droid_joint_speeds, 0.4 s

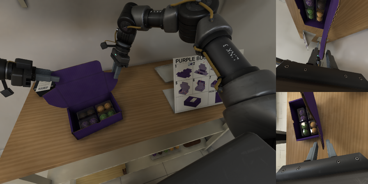R joints 108 19 -114 68 -59 38 -127, 642 -128 187, -4 40 -91, 100 9 0, 28. L joints 89 39 -76 85 -53 31 66, 619 116 270, 8 -85 -53, 100 9 0, 28. Torso joints 748. Base. Head -24 46. Camera 124 -32 585, 64 -28 -72, -40 -91 0

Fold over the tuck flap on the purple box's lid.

[0.00, 0.00, 0.00, 0.01, 0.00, 0.00, 0.00, 0.75, 0.00, 0.01, 0.01, 0.01, 0.00, -0.01, 0.01, 0.75, 0.000, 0.000, 0.000, 0.000, 0.00, 0.00]
